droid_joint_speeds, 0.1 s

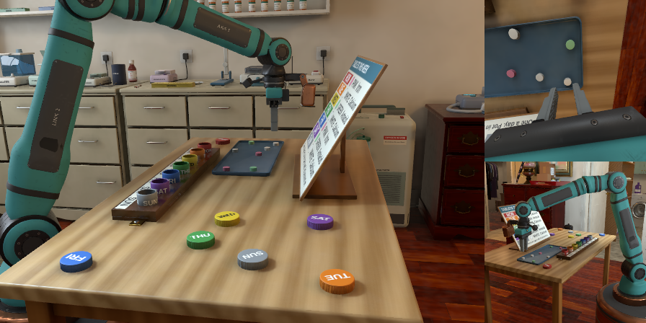R joints -24 14 96 0 69 34, 722 294 827, 0 0 -100, 17 98 0, 30. Camera 489 -1068 1091, 9 96 -26, 99 -10 -3

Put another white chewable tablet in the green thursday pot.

[-0.01, 0.02, 0.01, 0.00, -0.03, 0.00, 0.73]
